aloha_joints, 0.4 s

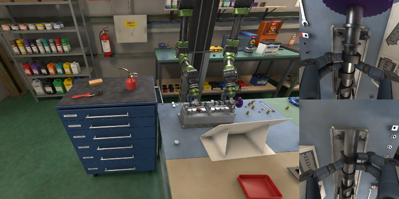R joints 1 -3 88 9 -46 166, 507 -217 152, 0 0 -100, -99 -16 0, 19, tips 0 -17 126, 12 22 130, -12 16 128. L joints -26 3 80 -22 -48 -144, 510 49 149, 1 0 -100, 100 0 1, 18, tips 0 17 126, 12 -19 130, -12 -19 131. Torso joints 841. Base. Camera 1364 -581 802, -83 4 -56, 6 100 -2
[-0.452, 0.055, 1.400, -0.392, -0.839, -2.522, 0.15, 0.000, 0.017, 0.126, 0.012, -0.019, 0.130, -0.012, -0.019, 0.131, 0.017, -0.055, 1.534, 0.157, -0.795, 2.894, 0.15, 0.000, -0.017, 0.126, 0.012, 0.022, 0.130, -0.012, 0.016, 0.128, 0.841, 0.000, 0.000, 0.000]

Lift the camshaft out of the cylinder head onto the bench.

[-0.446, 0.040, 1.532, -0.340, -0.949, -2.595, 0.03, 0.000, -0.002, 0.114, 0.012, 0.000, 0.120, -0.012, 0.001, 0.120, 0.020, -0.069, 1.653, 0.151, -0.899, 2.903, 0.04, 0.000, 0.001, 0.114, 0.012, 0.002, 0.120, -0.012, 0.004, 0.122, 0.841, 0.000, 0.000, 0.000]
